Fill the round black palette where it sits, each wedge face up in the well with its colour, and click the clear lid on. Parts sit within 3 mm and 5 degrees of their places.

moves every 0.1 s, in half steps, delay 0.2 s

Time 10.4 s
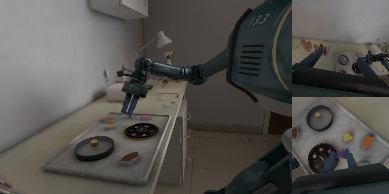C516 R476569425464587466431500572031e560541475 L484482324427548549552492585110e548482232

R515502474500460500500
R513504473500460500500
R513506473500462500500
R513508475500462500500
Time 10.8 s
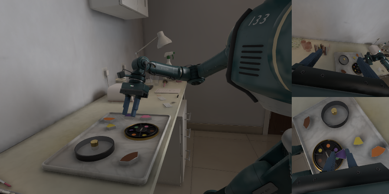C516 R479569420475587457414500550031e557541473 L484482324427548549552492585110e548482232

R511514479501462498500
R509518484501464498500
R506516492500476500500
R503514499
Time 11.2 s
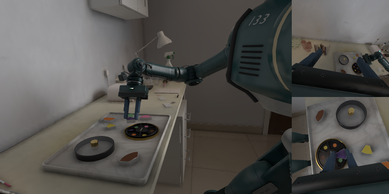C516 R481571414488587452403500524031e553541470 L484482324427548549552492585110e548482232

R500508500
hold
hold
hold
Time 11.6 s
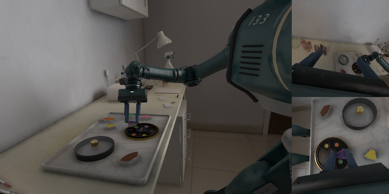C516 R482574413493587451401500514031e552541469 L484482324427548549552492585110e548482232

R498500499500502500500
R495504496500504500500
R494506493500506500500
R496510494500506500500
R499510497
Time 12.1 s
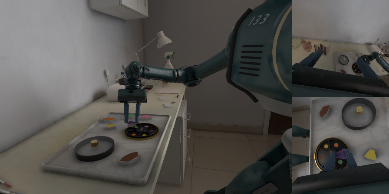C516 R482574413493587451401500515031e552542469 L484482324427548549552492585110e548482232

R500512500
R500512500
R500510500
R500508500
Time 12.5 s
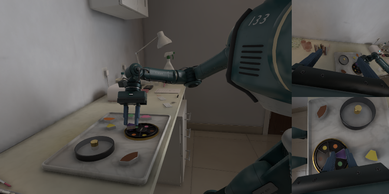C516 R481576412491587451402500518031e552542468 L484482324427548549552492585110e548482232

R500508500
R500506500500500500514
hold
hold
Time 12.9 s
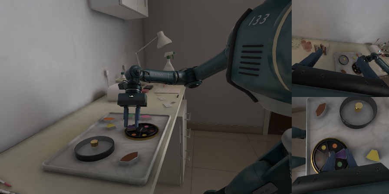C516 R481578412491587451402500518031e553543468 L484482324427548549552492585110e548482232

hold
R500486500
R501474498500502500500
R502460486502510501500
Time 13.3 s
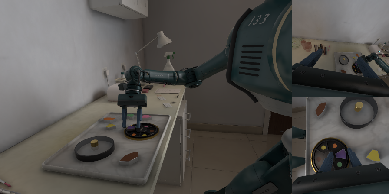C516 R481578412491587451402500518045e553543468 L484482324427548549552492585110e548482232

R503454467502520501500
R503462436500528500500e484506482
R504478413500532500500e476516468
R507490401500534500500
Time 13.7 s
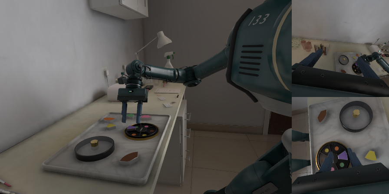C516 R481571409488587453403500525045e552541469 L484482324427548549552492585110e548482232

R508494399500534500500
R508498399500534500500
R508502399500534500500
R506506403500534500500
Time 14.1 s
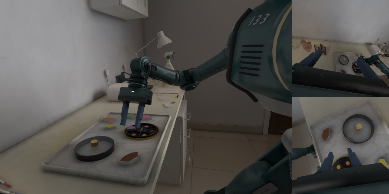C516 R482568390478588457412500547045e546545461 L484482324427548549552492585110e548482232

R505514411500534500500
R504524434500528500500
R503532462500520500500
R502524486
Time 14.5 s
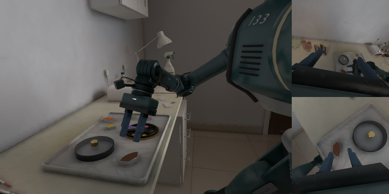C516 R483570370468588465425500567045e538548447 L484482324427548549552492585110e548482232

hold
hold
hold
R497512503500504500500
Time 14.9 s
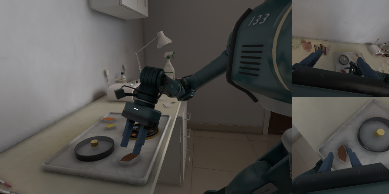C516 R484574364466588468432500573045e538551442 L484482324427548549552492585110e548482232

R494524504500506500500
R495528502499506497500
R497522501
R498516499500502500500
R500512500500500500480
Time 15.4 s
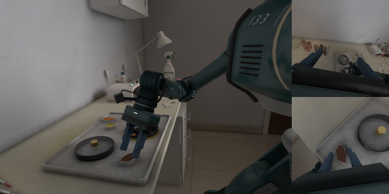C516 R483578365465588469434500575045e539552442 L484482324427548549552492585110e548482232

R498506499500500500500
hold
hold
hold
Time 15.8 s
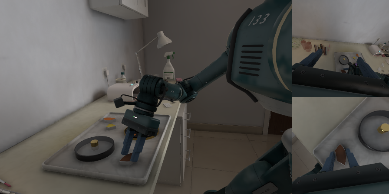C516 R483581365465588469434501576032e540553442 L484482324427548549552492585110e548482232

R500488500500500500491
R500476500500502500500
R500466500500516500500
R499466502500532500500
R500468504499540502500
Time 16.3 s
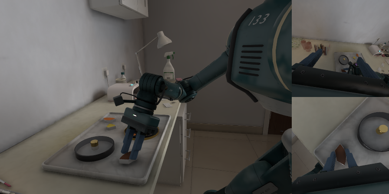C516 R483579365465588469435501576031e539552442 L484482324427548549552492585110e548482232

R502470510499540502500
R506474518500540500500e487488495
R506478522500540500500e481472509
R508484527500540500500e479462519
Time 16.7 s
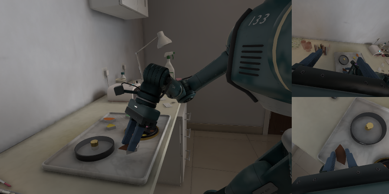C516 R483572366458588479456500590031e537552439 L484482324427548549552492585110e548482232

R509488530498540499500e481458520
R511492531498538499500e481458518
R511494531500538500500e482456516
R510496532501540498500e483458515
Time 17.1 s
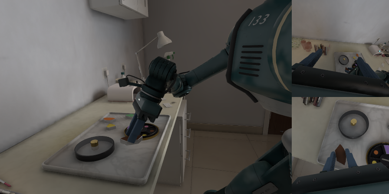C516 R485568371454588492484500599031e533545441 L484482324427548549552492585110e548482232

R510496532501540498500e484456513
R510500532500540500500e485456511
R510500532500540500500e485454511
R512500533498540499500e487456510
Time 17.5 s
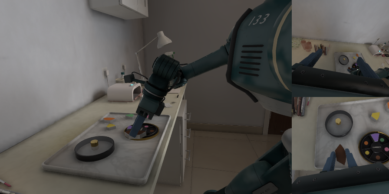C516 R487567378454588505512500599031e529536445 L484482324427548549552492585110e548482232

R512500533498540499500e488456508
R512500533500540500500e489456506
R510500532500540500500e490454504
R511500531500540500500e490456502
